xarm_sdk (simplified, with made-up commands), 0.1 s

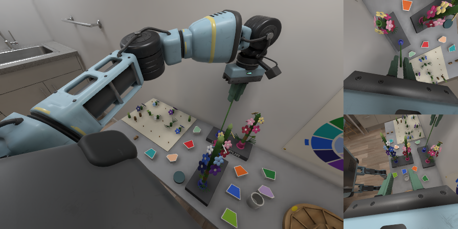R 463 -91 329, -8 67 -73, 99 12 0, 42. L 625 174 244, 0 0 -100, -81 59 0, 14. Base. Head 44 42. Camera 177 58 522, 53 52 -67, 70 -71 0
right.set_servo_cartesian([462.6, -90.7, 328.9, -179.7, -42.7, 96.8])
right.set_gripper_position(323)
left.set_servo_cartesian([624.7, 173.7, 243.9, 179.9, 0.1, -125.8])
left.set_gripper_position(110)
base.move(0.0, 0.0, 0.0)
head.move(44.4, 42.2)

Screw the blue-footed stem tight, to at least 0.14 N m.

right.set_servo_cartesian([462.7, -90.7, 329.0, -179.7, -42.8, 96.8])
left.set_servo_cartesian([624.5, 174.0, 243.4, 180.3, 0.1, -124.2])
base.move(-0.1, 0.1, 0.0)
